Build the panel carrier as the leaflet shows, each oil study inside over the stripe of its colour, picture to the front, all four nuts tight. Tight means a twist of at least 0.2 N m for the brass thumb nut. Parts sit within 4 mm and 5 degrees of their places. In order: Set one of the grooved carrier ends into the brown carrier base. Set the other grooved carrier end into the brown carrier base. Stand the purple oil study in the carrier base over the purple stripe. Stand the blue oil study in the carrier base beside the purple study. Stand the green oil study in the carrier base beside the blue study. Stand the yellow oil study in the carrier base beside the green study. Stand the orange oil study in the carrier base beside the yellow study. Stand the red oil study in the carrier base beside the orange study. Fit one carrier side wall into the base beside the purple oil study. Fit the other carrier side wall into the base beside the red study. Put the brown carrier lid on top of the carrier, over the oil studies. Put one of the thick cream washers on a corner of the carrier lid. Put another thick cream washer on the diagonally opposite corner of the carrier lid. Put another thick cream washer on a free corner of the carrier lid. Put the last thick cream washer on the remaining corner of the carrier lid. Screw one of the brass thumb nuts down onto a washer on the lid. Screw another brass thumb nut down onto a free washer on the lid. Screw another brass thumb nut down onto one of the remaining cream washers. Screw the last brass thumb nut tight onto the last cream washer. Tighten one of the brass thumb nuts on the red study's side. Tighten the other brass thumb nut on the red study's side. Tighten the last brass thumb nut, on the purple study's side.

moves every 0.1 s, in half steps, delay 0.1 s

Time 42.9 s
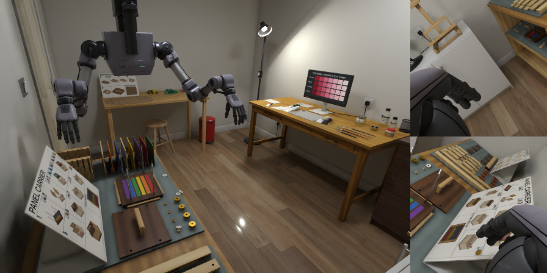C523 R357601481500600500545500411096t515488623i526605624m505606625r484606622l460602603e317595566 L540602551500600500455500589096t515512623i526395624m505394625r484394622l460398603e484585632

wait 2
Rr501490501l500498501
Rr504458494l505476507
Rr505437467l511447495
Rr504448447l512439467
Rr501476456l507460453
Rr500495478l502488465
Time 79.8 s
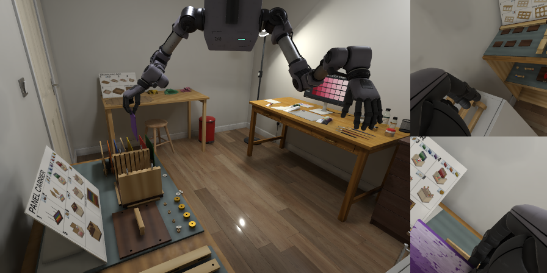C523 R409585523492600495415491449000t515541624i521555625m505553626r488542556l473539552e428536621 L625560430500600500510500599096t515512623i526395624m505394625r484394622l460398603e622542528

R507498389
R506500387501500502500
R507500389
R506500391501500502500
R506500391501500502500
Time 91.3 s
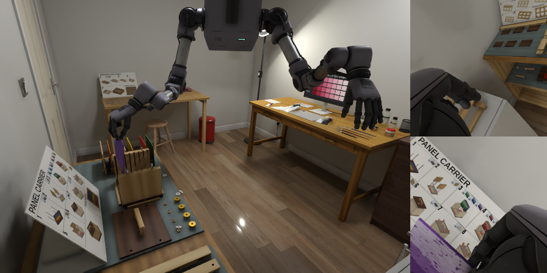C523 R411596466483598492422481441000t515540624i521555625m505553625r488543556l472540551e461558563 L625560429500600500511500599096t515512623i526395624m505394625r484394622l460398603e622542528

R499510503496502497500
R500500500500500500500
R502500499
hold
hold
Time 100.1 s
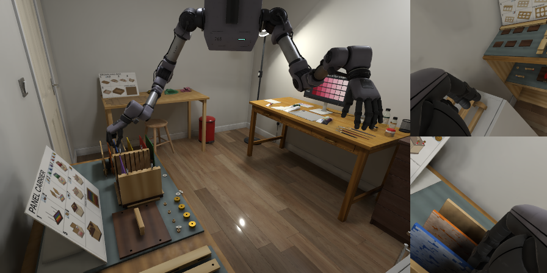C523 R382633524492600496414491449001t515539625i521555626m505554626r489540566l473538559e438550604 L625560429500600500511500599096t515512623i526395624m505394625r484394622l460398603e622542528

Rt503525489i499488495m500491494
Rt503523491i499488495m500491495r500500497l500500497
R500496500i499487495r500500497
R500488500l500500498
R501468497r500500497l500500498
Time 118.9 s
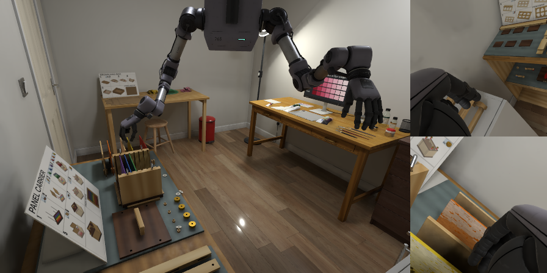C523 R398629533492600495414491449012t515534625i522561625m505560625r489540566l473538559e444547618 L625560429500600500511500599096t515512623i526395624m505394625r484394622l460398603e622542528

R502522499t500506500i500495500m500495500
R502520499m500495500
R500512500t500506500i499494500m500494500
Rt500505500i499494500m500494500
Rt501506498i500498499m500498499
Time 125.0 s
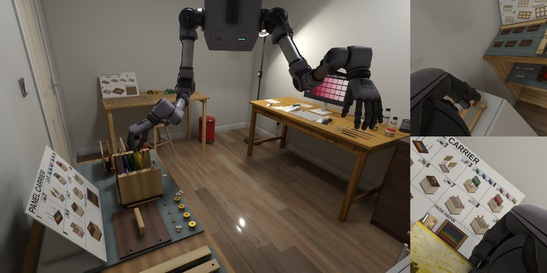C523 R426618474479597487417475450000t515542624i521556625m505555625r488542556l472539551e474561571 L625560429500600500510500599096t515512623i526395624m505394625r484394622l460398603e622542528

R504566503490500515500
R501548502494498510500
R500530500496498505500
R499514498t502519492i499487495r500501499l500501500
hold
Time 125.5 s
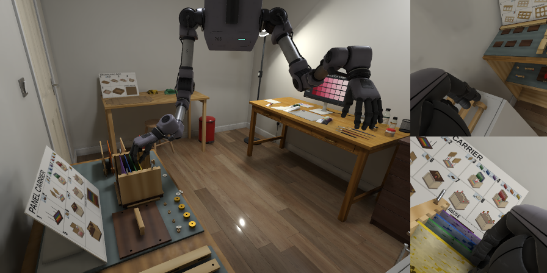C523 R426629474472594481420466451000t515542624i521556625m505555625r488542556l472539551e473561568 L625560429500600500511500599096t515512623i526395624m505394625r484394622l460398603e622542528

hold
hold
R499500503t501510497i499493498m500495498
R501500502t500501500i500500499m500499500
R501500502t500499500i500501500m500501500
R502494503
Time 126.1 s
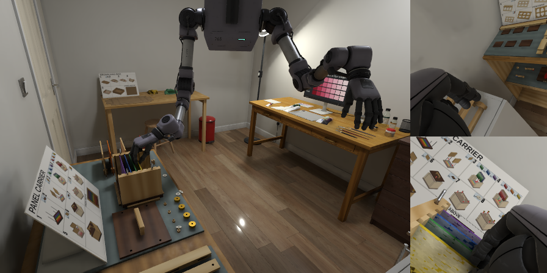C523 R426629474472594481420466451002t514541624i521558626m505556626r488543556l472540551e474561569 L625560429500600500511500599096t515512623i526395624m505394625r484394622l460398603e622542528

R496472509502500499500t500499499i500501500m500501499
R483448514503500496500
R460438531503502494500t500494500i500504500m500504500r500499501l500499501
R441442546505502493500i500503500m500503500r500499505l500499504
R427464561507500492500i500501500r500497506l500499504
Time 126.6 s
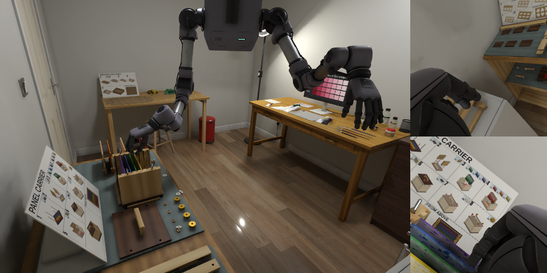C523 R421618480475595483418470451007t514537624i522560626m505559625r488543556l472540551e472562575 L625560429500600500511500599096t515512623i526395624m505394625r484394622l460398603e622542528

R421488567507500492500r500497507l500499505
R415504570505500493500t501499500r500499505l500499504
R414508571505500493500r500500504l500499504
R415508570505502493500
R414510571506502494500t500499500
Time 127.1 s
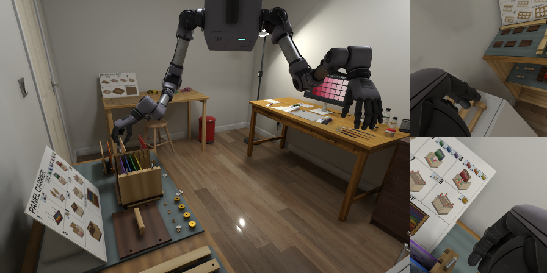C523 R399617499483598488416480450011t515534624i522560626m505560625r489540565l473538558e453558592 L625560429500600500511500599096t515512623i526395624m505394625r484394622l460398603e622542528

R417510569506500494500r500500501
R421512567507500492500
R427522561505500493500
R444532547503502494500
R465542531504502495500
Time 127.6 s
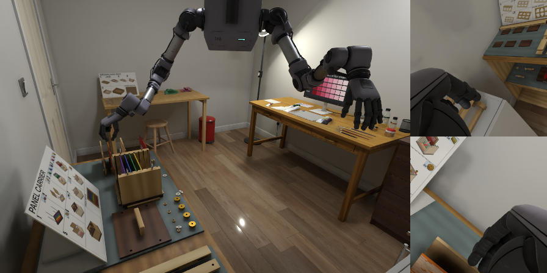C523 R377621517490599493415488449012t515533624i522560626m505560625r489540566l473538559e434547603 L625560429500600500511500599096t515512623i526395624m505394625r484394622l460398603e622542528

R478542519503500498500
R492526507502500499500
hold
R500500500500500500500
hold
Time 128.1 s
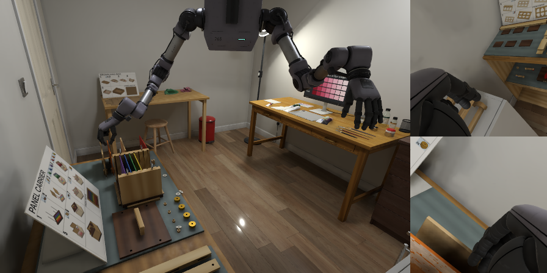C523 R374628521492600495414491449012t515533624i522560626m505560625r489540566l473538559e433547601 L625560429500600500511500599096t515512623i526395624m505394625r484394622l460398603e622542528

R500502500
R499510498
R501520497t500501500i500497500m500499500
R502524499t500504500i499494500m500495500
R502522499
R500512500t500504500i499493499m500495500
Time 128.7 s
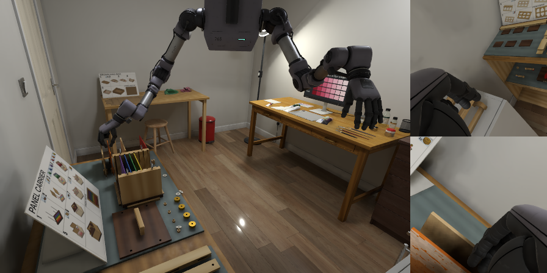C523 R374632520492600495414491449009t515534624i521558626m505559625r489540566l473538559e435549598 L625560429500600500510500599096t515512623i526395624m505394625r484394622l460398603e622542528

Rt500504500m500495500
Rt500501500i500498500m500497500
Rt501507497i500496498m500498498r500500499
Rt502515494i499492496m500495496r500500497l500500497
Rt502521491i499489495m500492495
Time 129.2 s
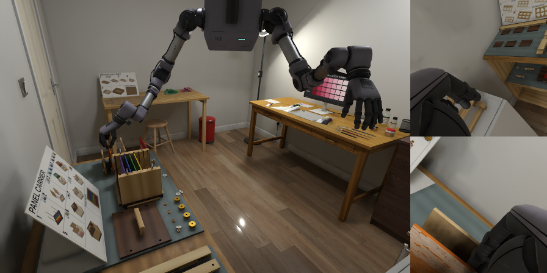C523 R374634520492600495414491449000t515538624i521553625m505553624r489540565l473538559e436550597 L625560429500600500511500599096t515512623i526395624m505394625r484394622l460398603e622542528

Rt502519492r500500497
Rt502518493r500500497l500500498
R500496500l500500498
R502488499r500500497l500500498
R501466497
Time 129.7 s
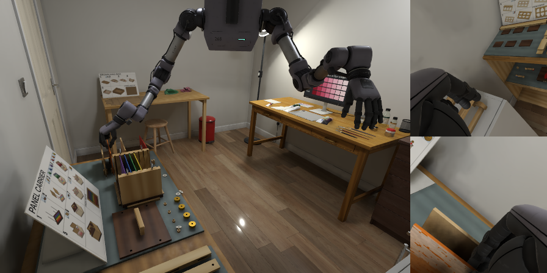C523 R374633520492600495414491449000t515539623i521553625m505552624r489540561l473538555e436550597 L625560429500600500511500599096t515512623i526395624m505394625r484394622l460398603e622542528

R501442493r500501497l500501498
R501416490
R507398487
R507390487r500501498l500501498
R507392487
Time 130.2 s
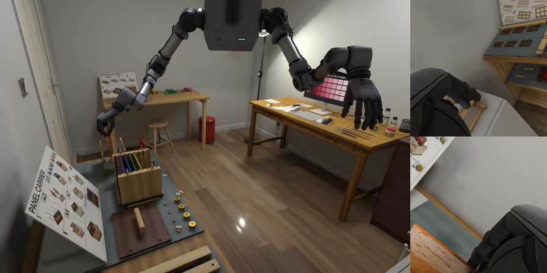C523 R375609518492600495414490449000t515539623i521553625m505552624r488541557l473539552e423538608 L625560429500600500511500599096t515512623i526395624m505394625r484394622l460398603e622542528

R509392483
R518398479
R538418465502500499500
R557444455
R576472444502500499500
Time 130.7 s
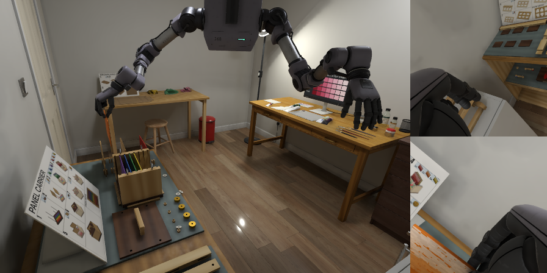C523 R383585510492600496414491449000t515539623i521553625m505552624r488542556l472540551e413527607 L625560429500600500510500599096t515512623i526395624m505394625r484394622l460398603e622542528

R584492437503500501500
R593498432
R591500433501500502500
R589500434503500501500
R591500433503500501500
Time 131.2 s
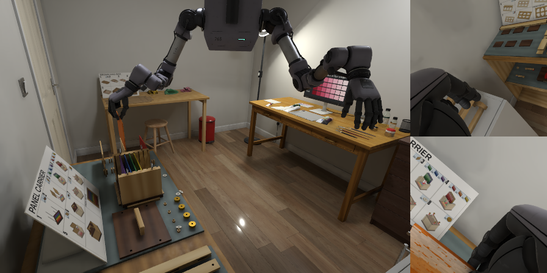C523 R405584494491600497414491449000t515539623i521553625m505552624r488542556l472540551e440553590 L625560430500600500510500599096t515512623i526395624m505394625r484394622l460398603e622542528

R589500434
R587502438501500502500
R574504447
R559512458
R535528476502500499500
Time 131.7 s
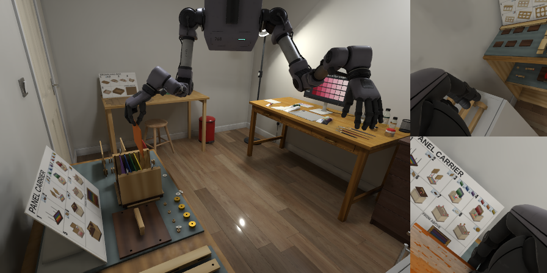C523 R429585477490600499414491449000t515539623i521553625m505552624r488542556l472540551e474560566 L625560429500600500510500599096t515512623i526395624m505394625r484394622l460398603e622542528

R517540489i499488495m500494497r500501500l500501500
R503536498
R498524501
R498514501
R500508500
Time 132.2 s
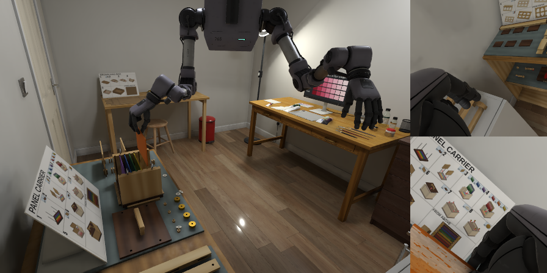C523 R431593475491600500414492449000t515539623i521553625m505553624r488543556l472541551e477560566 L625560429500600500511500599096t515512623i526395624m505394625r484394622l460398603e622542528

hold
hold
hold
R500502500498500501500
R500506500497502502500
R500510500499504503500
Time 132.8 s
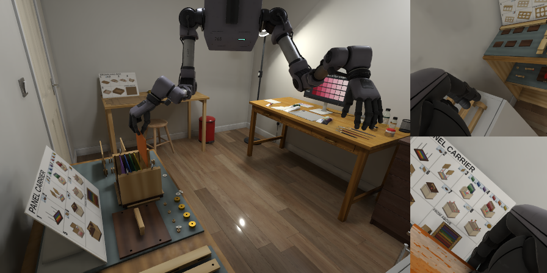C523 R431594475490600499414491449000t515539623i521553625m505553624r488543556l472541551e477560566 L625560429500600500511500599096t515512623i526395624m505394625r484394622l460398603e622542528

R500512500
R501510497498500501500
R501508497497500499500
R500508500496500497500
R497508504496500497500
